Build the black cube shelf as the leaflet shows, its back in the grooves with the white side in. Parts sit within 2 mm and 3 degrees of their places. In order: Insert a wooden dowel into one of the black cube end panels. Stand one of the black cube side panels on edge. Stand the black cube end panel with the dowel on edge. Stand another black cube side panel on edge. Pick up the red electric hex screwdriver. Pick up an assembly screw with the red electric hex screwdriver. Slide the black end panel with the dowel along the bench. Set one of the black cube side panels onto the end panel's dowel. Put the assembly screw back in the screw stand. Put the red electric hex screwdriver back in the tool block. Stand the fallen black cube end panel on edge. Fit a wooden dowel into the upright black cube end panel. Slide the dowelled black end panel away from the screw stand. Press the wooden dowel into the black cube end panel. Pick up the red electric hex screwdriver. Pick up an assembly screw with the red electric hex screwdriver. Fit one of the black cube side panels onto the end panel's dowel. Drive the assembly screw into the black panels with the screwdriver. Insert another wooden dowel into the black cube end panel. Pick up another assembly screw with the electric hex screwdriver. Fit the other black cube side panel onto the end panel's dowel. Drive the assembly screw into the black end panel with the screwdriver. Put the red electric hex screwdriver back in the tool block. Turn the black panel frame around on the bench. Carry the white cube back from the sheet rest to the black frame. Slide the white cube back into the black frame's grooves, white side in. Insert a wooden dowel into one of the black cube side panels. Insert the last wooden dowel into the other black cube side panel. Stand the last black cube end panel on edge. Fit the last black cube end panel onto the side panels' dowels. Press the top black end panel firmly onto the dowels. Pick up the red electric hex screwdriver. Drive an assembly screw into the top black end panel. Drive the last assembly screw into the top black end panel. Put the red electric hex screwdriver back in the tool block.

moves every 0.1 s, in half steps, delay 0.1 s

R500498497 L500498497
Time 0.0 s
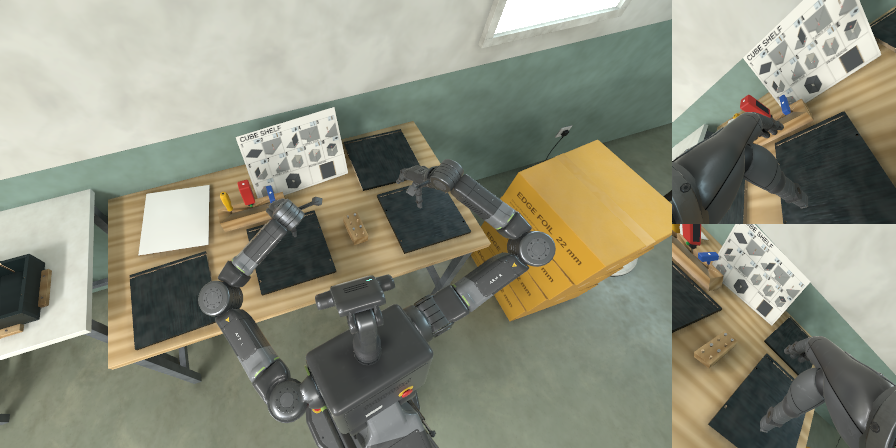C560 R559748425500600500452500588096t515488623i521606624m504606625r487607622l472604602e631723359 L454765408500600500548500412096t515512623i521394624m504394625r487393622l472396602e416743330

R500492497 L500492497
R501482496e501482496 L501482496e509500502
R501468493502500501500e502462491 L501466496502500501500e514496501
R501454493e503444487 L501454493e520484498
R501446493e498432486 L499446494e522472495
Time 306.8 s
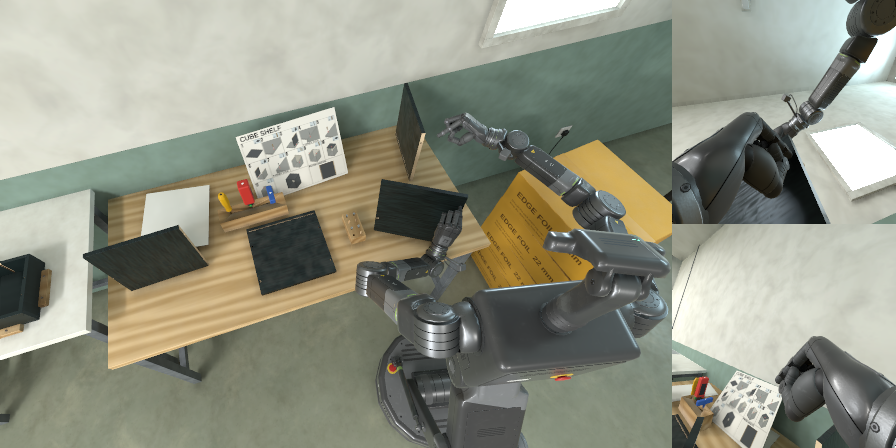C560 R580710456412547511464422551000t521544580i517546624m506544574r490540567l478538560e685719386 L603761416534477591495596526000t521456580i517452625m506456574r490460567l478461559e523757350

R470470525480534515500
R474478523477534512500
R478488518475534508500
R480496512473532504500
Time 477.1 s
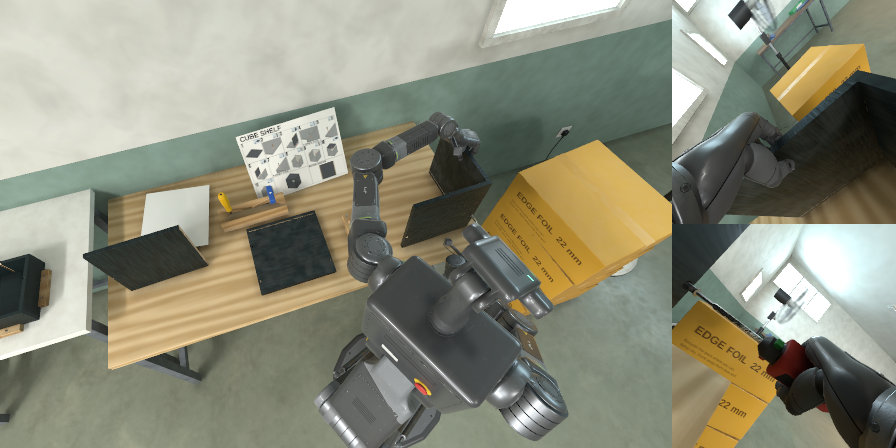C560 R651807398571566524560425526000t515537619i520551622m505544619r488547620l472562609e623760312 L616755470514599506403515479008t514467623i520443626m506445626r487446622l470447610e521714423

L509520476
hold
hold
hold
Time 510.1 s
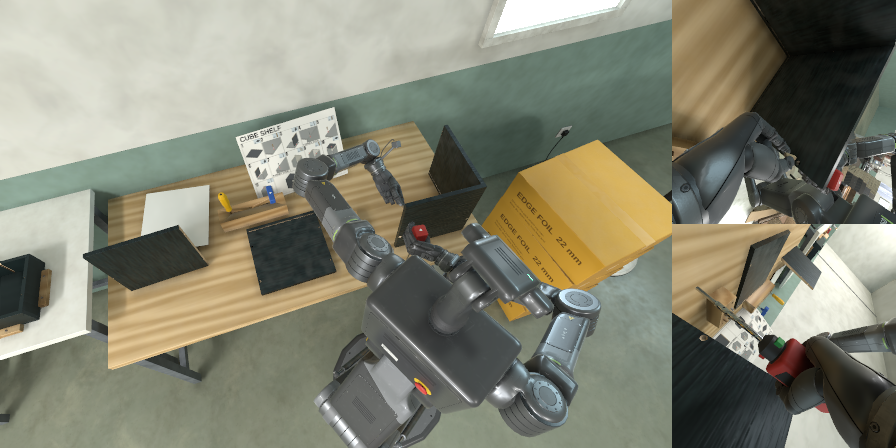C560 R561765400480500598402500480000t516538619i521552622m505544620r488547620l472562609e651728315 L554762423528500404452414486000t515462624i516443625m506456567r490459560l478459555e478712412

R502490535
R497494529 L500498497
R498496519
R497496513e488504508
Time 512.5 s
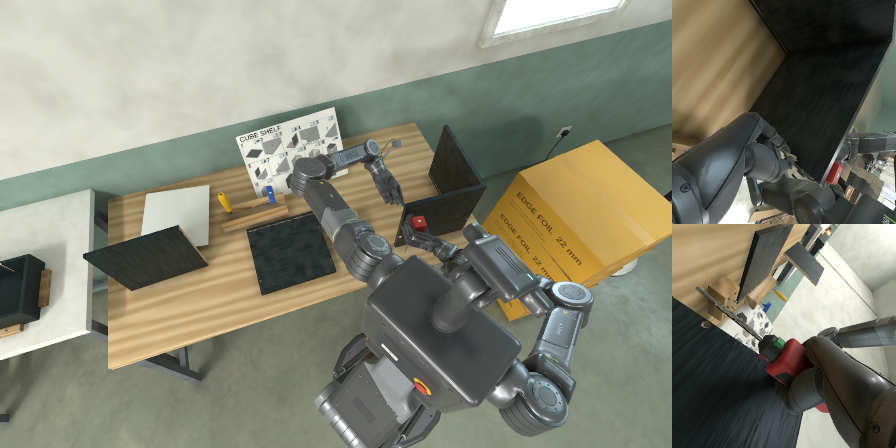C560 R560764408480500598402500480000t516538619i521552622m505544620r488547620l472562609e647727319 L553761422527501404452414485000t515462624i516443625m506456567r490459560l478459555e477711412

hold
L499496494
L501496493
L501496493502500501500
hold
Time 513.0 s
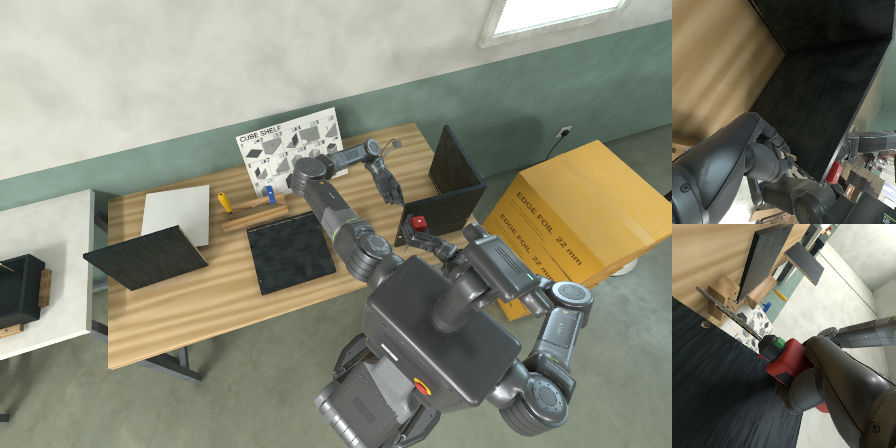C560 R560764408480500598402500480000t516538619i521552622m505544620r488547620l472562609e647727319 L553760422527501404452414485000t515462624i516443625m506456567r490459560l478459555e477711412

L502498494
L502498494
L501498493
L501498493
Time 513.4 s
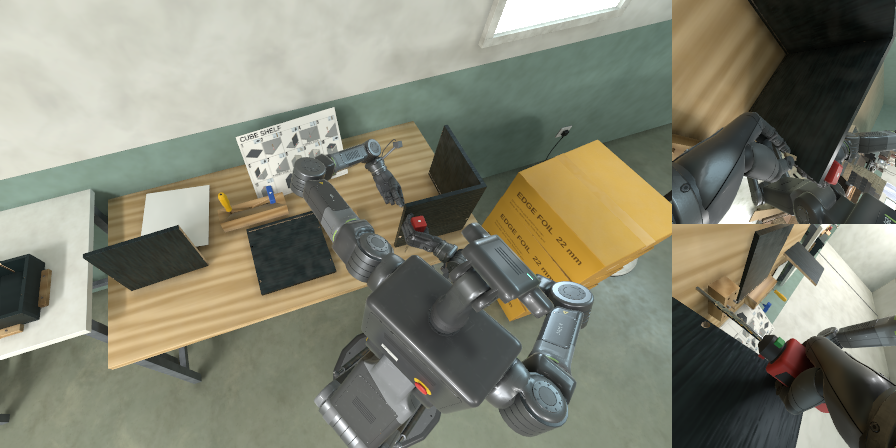C560 R560764408480500598402500480000t516538619i521552622m505544620r488547620l472562609e647727319 L553760421526502404452413485000t515462624i516443625m506456567r490459560l478459555e476710412

L501498493
L502498491
hold
hold
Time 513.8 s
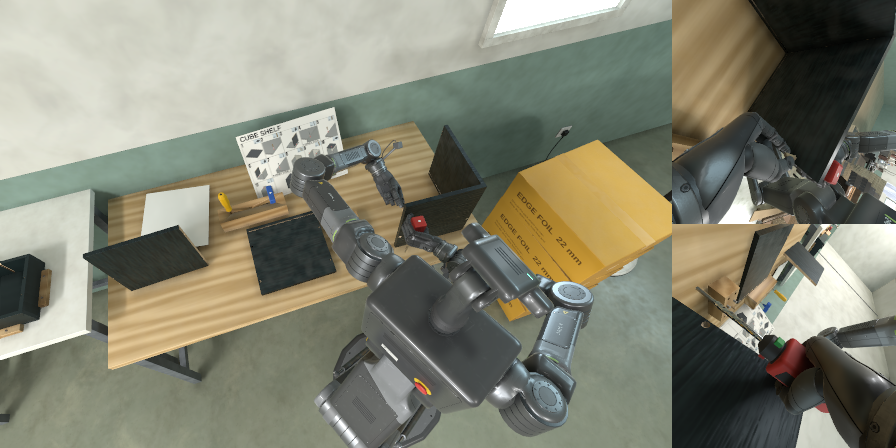C560 R560764408480500598402500480000t516538619i521552622m505544620r488547620l472562609e647727319 L553761420526502404452413485000t515462624i516443625m506456567r490459560l478459555e476710411

hold
L502496494t501491497i501509497r500499499l501500499
L501496493t502487496i502512496m500499498r500499498l500499498
L501496493m500500497r500499498
Li502512495m500500497r500499498l500499498
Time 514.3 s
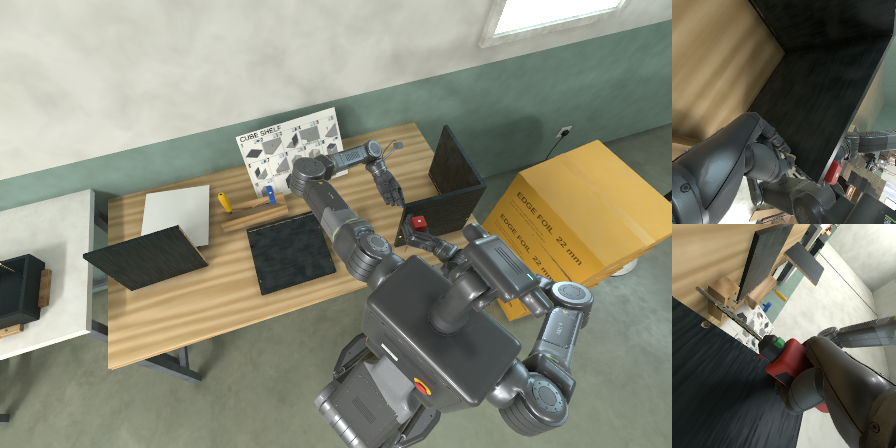C560 R560764408480500598402500480000t516538619i521552622m505544620r488547620l472562609e647727319 L554760420526502404452413485000t516462624i516444625m506456567r490458559l478459554e476710411

Li502513495m500499498r500499498
L501498496
Lt502489497i502511496m500499499l500500499
Rt499527488r500499499 L501498493t502488496i502512496
R500496500e496510499 Lt502489496i502511496
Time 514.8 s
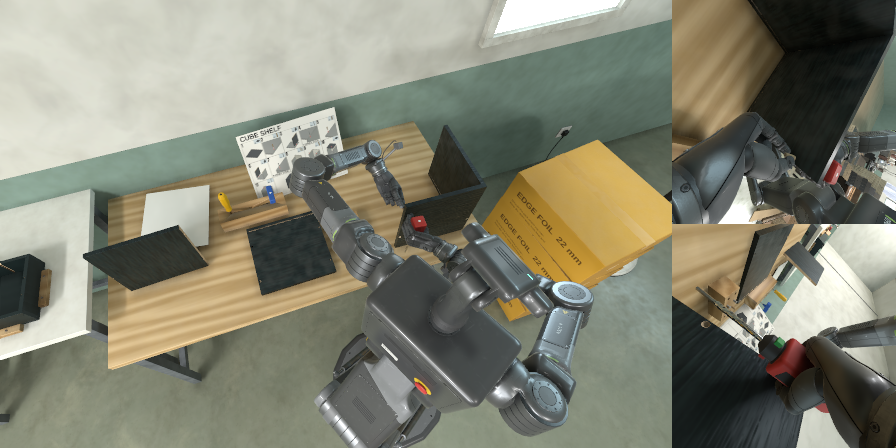C560 R560764408480500598402500480000t516538619i521552622m505544620r488547620l472562609e647727319 L554760420527502404452413485000t516462624i516444625m506455563r490457556l478458551e476710411

R499496502e496512499 L502498491t501487496i502512496
R500496503r501498499e497514497 Lr500499499
Re496510499
Lt502487496
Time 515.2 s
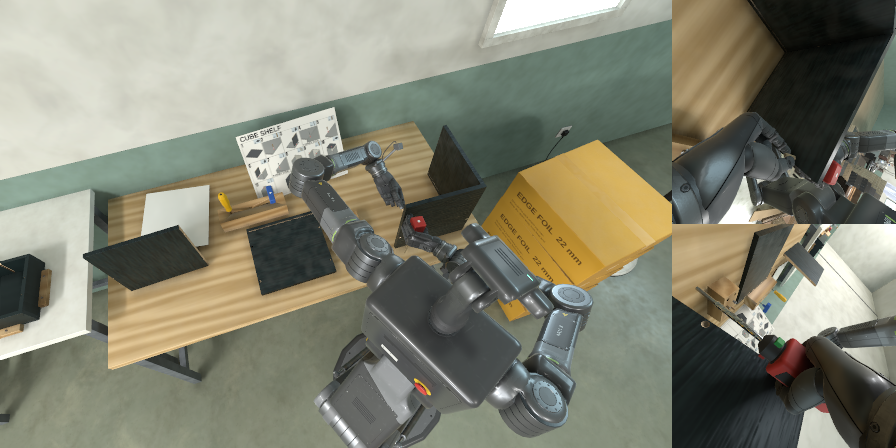C560 R560764407480500598402500480000t516538619i520551622m505544620r488547619l472562609e647729318 L554760419527502404452413485000t515462624i516444625m506455563r490457556l478458551e476710411

hold
hold
hold
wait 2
Rt499527487r500499500
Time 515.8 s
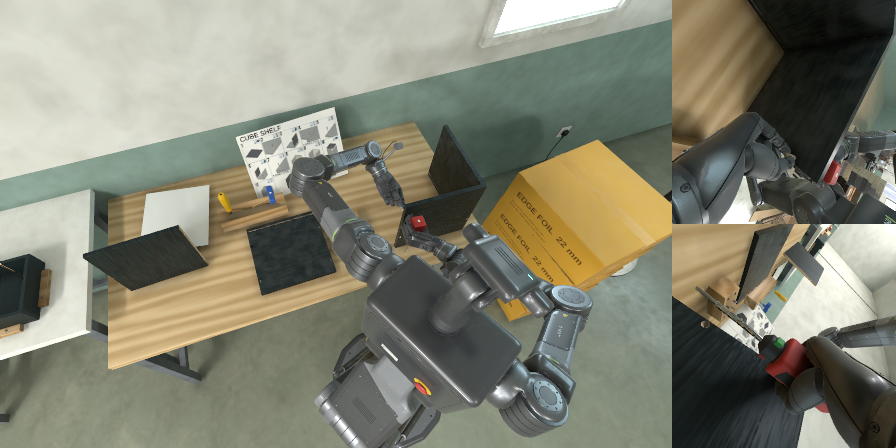C560 R560764408480500598402500480000t516538619i521551622m505544620r489546619l472562609e647730318 L554760419527502404452413485000t516462625i516444625m506455563r490457556l478458551e476710411

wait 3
L501498496t501490496i501510496
Lt501496499i501504499
L500498497t500501500i500499500
Lt500501500i500499500
Lt500502500i500498500
Lt500502500i500498500
Lt500505500i499495500m500500501r500501501l500500501
Lm500502504r500502504l501502504
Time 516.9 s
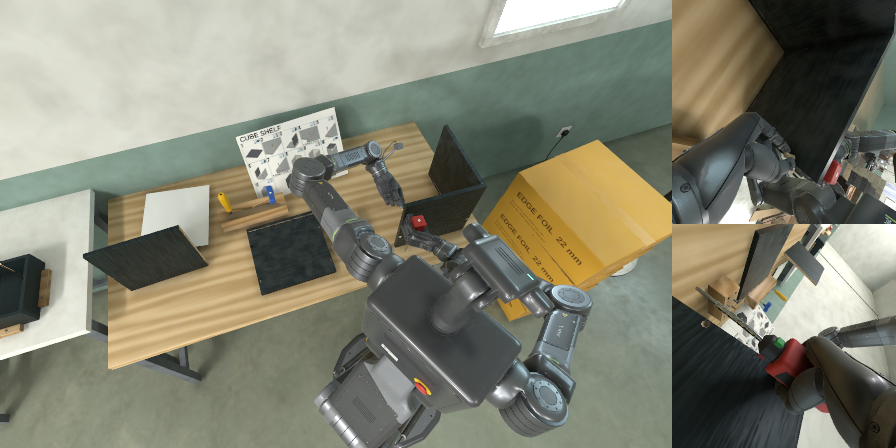C560 R560764408480500598402500480000t516538619i521551622m505544620r488547620l472562609e647730318 L554761419526502404452413485002t516465625i516442626m506455563r490457556l478458551e476710411

Lm500503505r500501503l500501503
Lm500500505r500502506l501502505
Li500499500m500500504r500501504l500500503
Lr500500504l500500503
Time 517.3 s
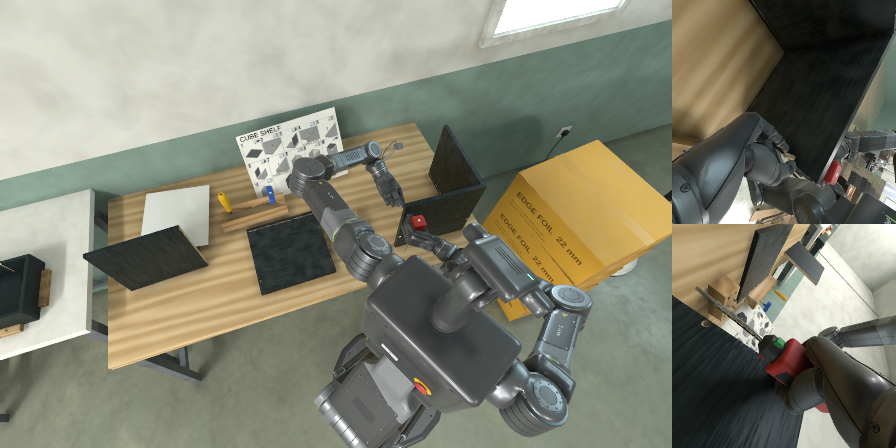C560 R560764408480500598402500480000t516538619i521552622m505544620r488547620l472562609e647730318 L554761419526502404452413485007t516469625i515437626m507457568r490459560l478460555e476710411

Lm500500502r500500502l500500502
Lm500500502r500500502
Lm500500502
Lm500500502r500500502l501500501
Lm500500502r500501501
hold
L499496502l500501501
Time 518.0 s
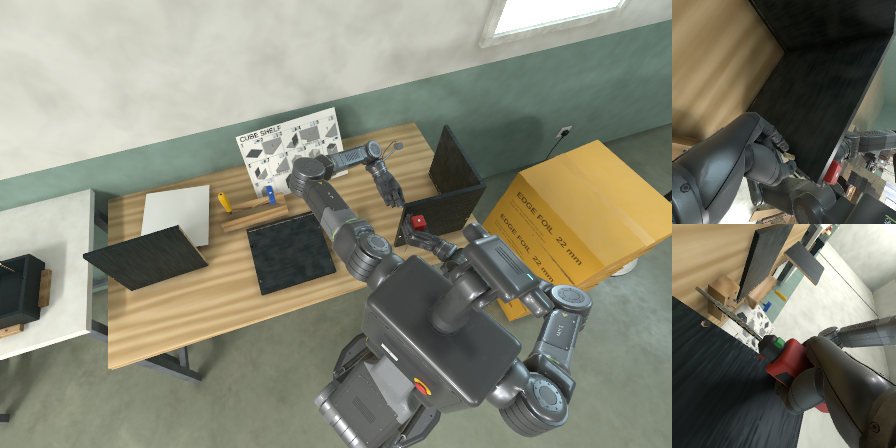C560 R560764408480500598402500480000t516538619i521552622m505544620r488547620l472562609e647730318 L554761420526502404452413485007t516469625i515437626m507457573r490460566l479460559e476710411

L498496509
L493498518
L492498522503500500500
L490498522
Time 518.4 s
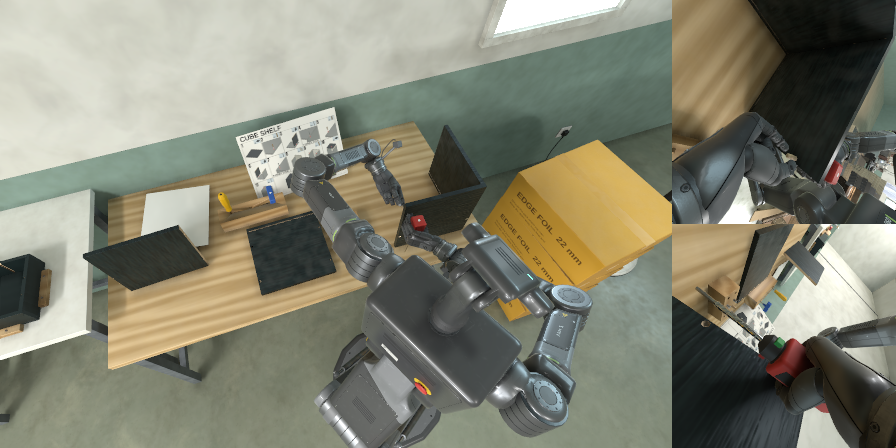C560 R560764408480500598402500480000t516538619i521552622m505544620r488547620l472562609e647730318 L553761422527502404452413485007t516469625i515437626m507457574r490460566l479461560e477710412

L492496519
L494498511
hold
hold
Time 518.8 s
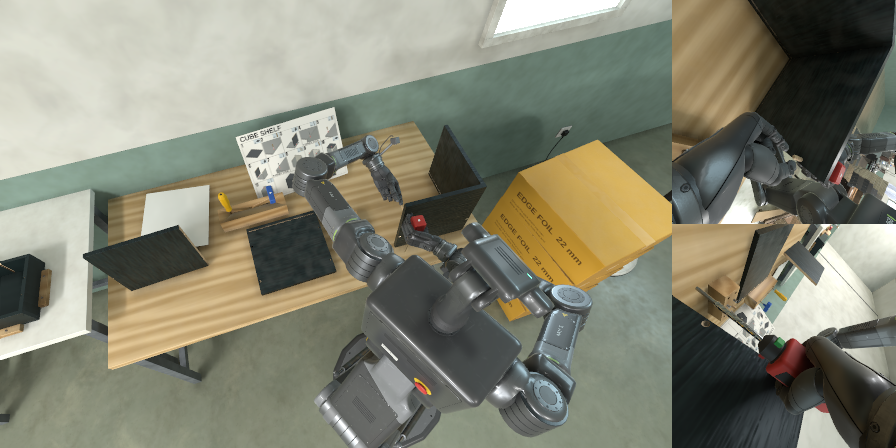C560 R560764408480500598402500480000t516538619i521552622m505544620r488547620l472562609e647730318 L551761426527503404452414484007t516469625i515437626m507457574r490460566l479461560e478711412

hold
Lt504499500i500497500m499500502
Lt527488497i499478501m499500514r500501504l500500501
Lt545469484i502450493m497471545r498491534l500500514
Rt500527487r500499500l501497499 Lt543453469i505434477m497419543r494450554l492477540
Lt519446458i509449475m497400512r493406531l481434535
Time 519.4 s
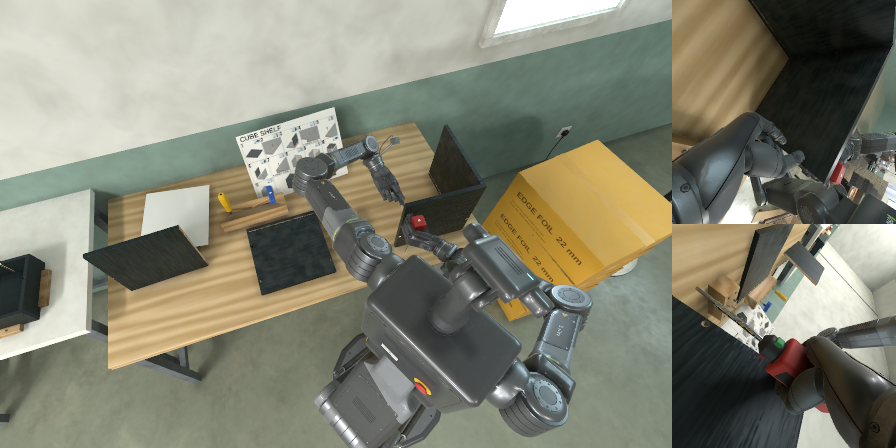C560 R560764408480500598402500480000t516538619i521552622m505544620r488547620l472562609e647730318 L551761426527503404452414484009t544457621i515411626m505454596r490462577l479462564e478711412

Lt496456463i509473481m501427485r494407494l480422508
Rr500501500l501499500 Lt489476479i506489490m502470483l489446487
Lt493493495i502499500m502493495l499485492
Rr500499500 Lt498507507i494522518m500521513r501506504l501498499
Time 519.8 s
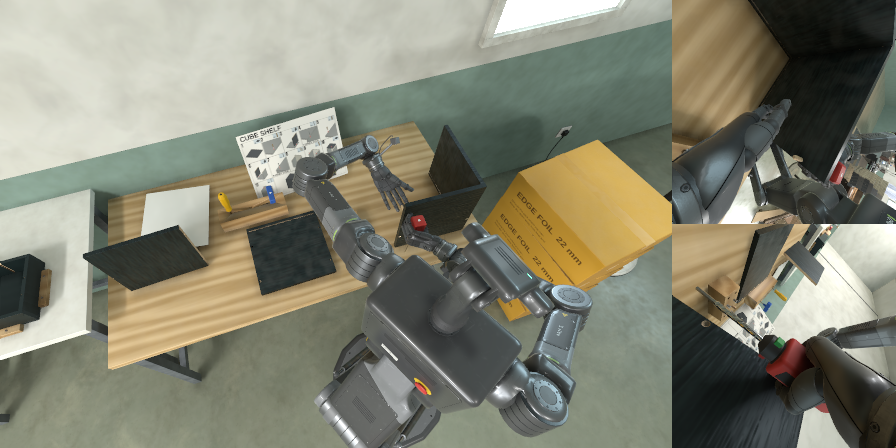C560 R560764408480500598402500480000t516538619i521552622m505544620r488548620l472561608e647730318 L551761426527503404452414484028t561399575i525359600m504353608r482359602l459386593e478711412

Lt494522513i491555529m499570515r502545521l502516510
Rr500497499 Lt483535512i492579521m501596480r506588503l510558506
Rr500500499 Lt471543501i497563507m502573453r507586464l516573479
Rr500501500 Lt472535493i501535498m503530456r505551450l513553461
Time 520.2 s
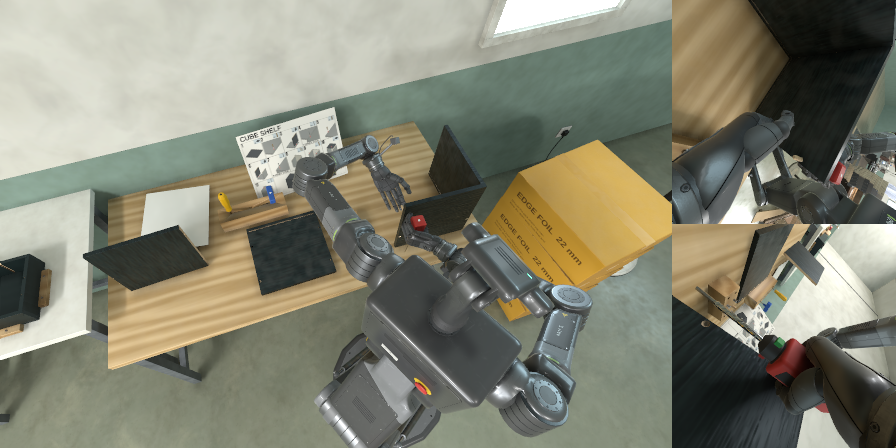C560 R560764408480500598402500480000t516538619i521552622m505544620r488548621l472561609e647730318 L551761426527503404452414484000t554413586i518397625m503405625r484389618l462395599e478711412

Rr500500501 Lt482521493i501511498l509517464
Rr500498499 Lt492509498i500503499m500501494
Lt498503499i500503499r500500494l501500494
Rr500500499 Lt497502498i501505498m500500499
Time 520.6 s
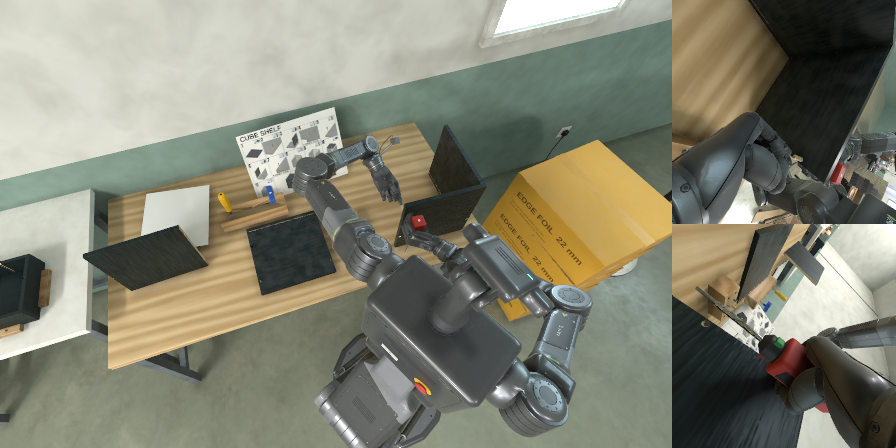C560 R560764408480500598402500480000t516538619i521552622m505544620r488549621l472561609e647730318 L551761426527503404452414484000t524453582i517446626m506456576r490460571l477462563e478711412

Rr500499500
Lt498501499
Li500501500
Rr500501500l500498500
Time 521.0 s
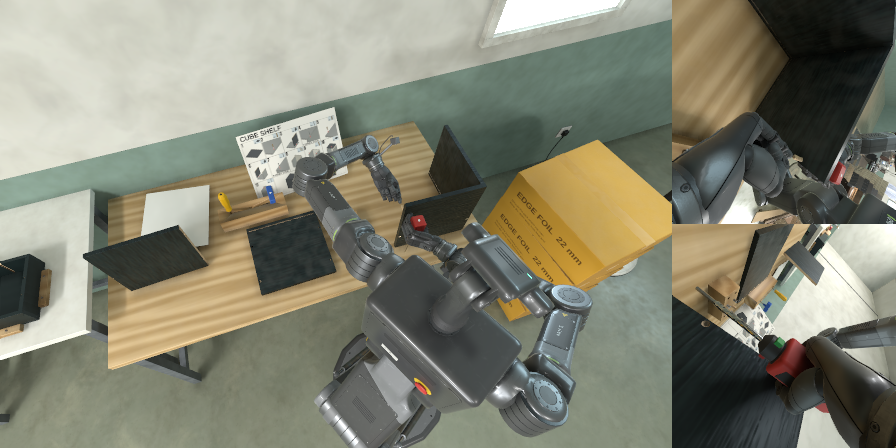C560 R560764408480500598402500480000t516538619i521552622m505544620r488547620l472561609e647730318 L551761426527503404452414484000t521455580i517452624m506456574r490460566l478462560e478711412

L502498494
L504500485
Ri499482492r501497499 L505500481i500501500
L502498481
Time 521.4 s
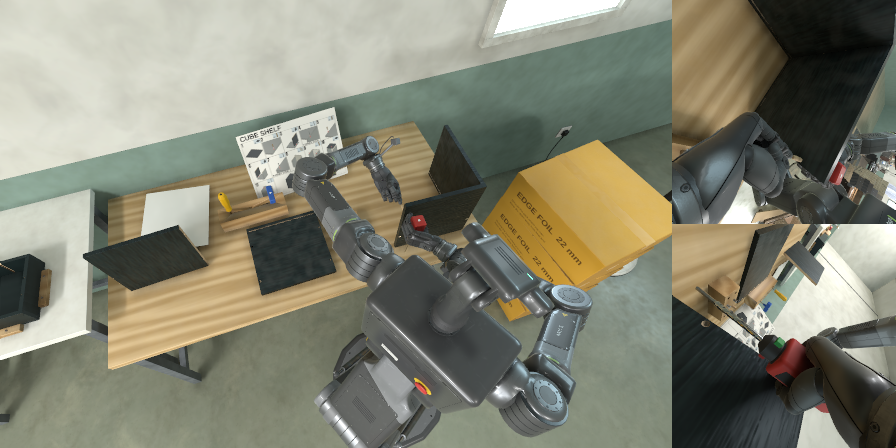C560 R560764408480500598402500480000t516538619i521552622m505544620r488548620l472562609e647730318 L552761424527503404452414484000t521456580i517452624m506456574r490460566l478462560e478711412

L503498484i499500500
R499496502 L504498485i500499500
R498496506r500499500l501497500e493508502 L505498484i500499500
R498496509e492512501 L505496481
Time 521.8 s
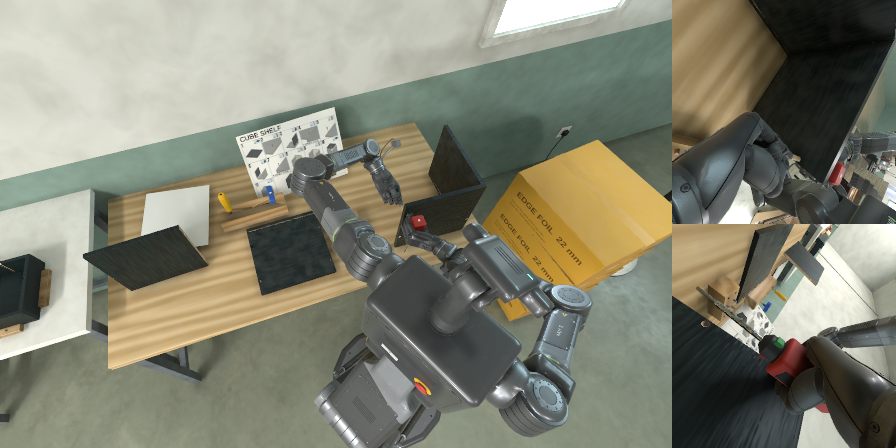C560 R560764408480500598402500480000t516538619i520551622m505544620r488547620l472561609e647730318 L552761423527503404452414484000t521456580i517454624m506456574r490460566l478462560e476711412

R500496510e490512502 L506496479
R500496513r500501500l502496499e491508505 L507496475
R502496514e489506507 L509496476499502502500i500498501
Ri499485495r500499500 Li500498501
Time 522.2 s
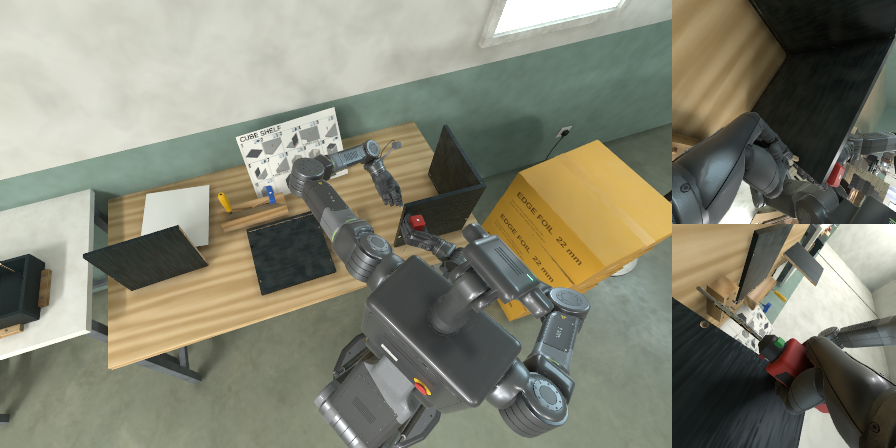C560 R559764409480500598402500480000t516538619i520549620m505544620r488548620l472561609e646732317 L553761421528504404453414483000t521456580i518455623m506456574r490460566l478462560e476710411

Rt504529486i499484494r501497498l501498500 Li499497501
Li499496501
Li499495501
Li499496501
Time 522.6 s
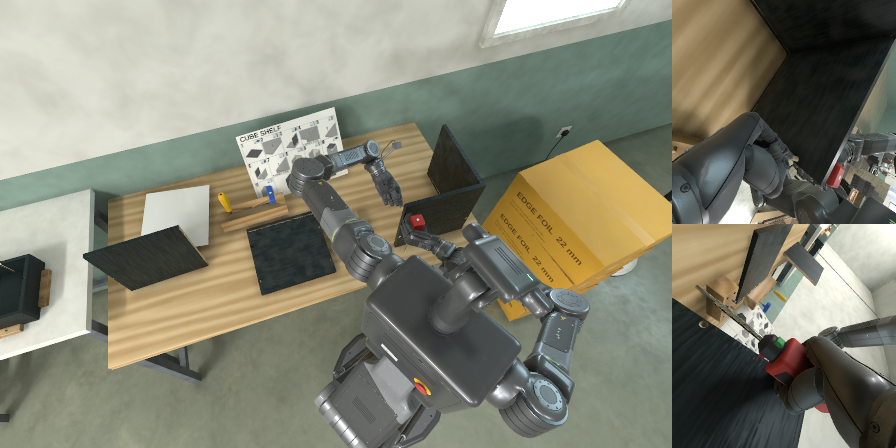C560 R559764409480500598402500480000t517538619i521549620m505544620r489546619l472561609e646733317 L553761421527504404453413483000t521456580i518455624m506456574r490460566l478462560e476710411

R503498513
Rr499500500 Li499495502
hold
Li499494502
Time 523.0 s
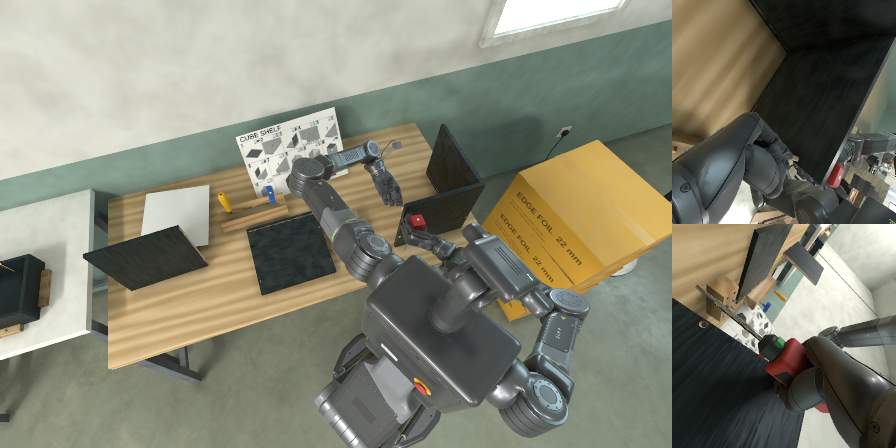C560 R559764409480500598402500480000t518538619i521549620m505544619r488546619l472561609e646733317 L553761421527504404453413483000t521456580i518455624m506456574r490460566l478462560e476710411

R504498508 L504494485i499494502
R505498504 L502496491i499493502
R504498498 L500496500
R504498495 L498498509
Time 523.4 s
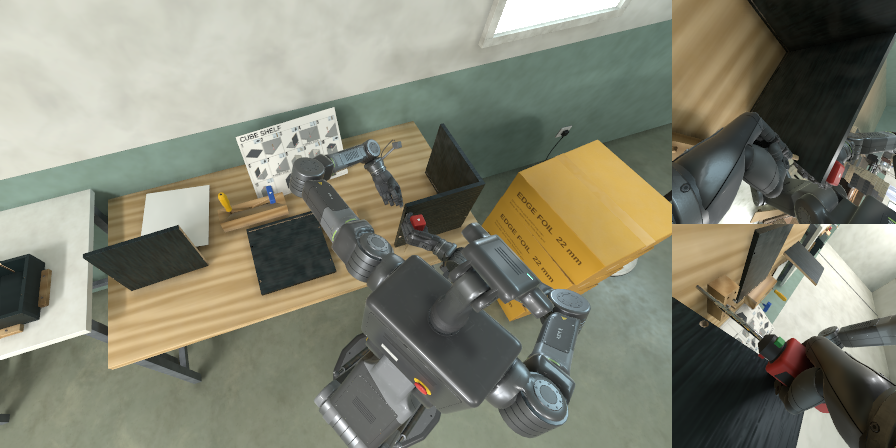C560 R560764409480500598402500480000t518538619i521550621m505544619r488546619l472561609e646733317 L553761421527503404453413484000t521456580i517453624m506456574r490460566l478462560e476710411

L494498521
Ri498480491r501499500 L491498527i499497501
L494496521i500501500
hold
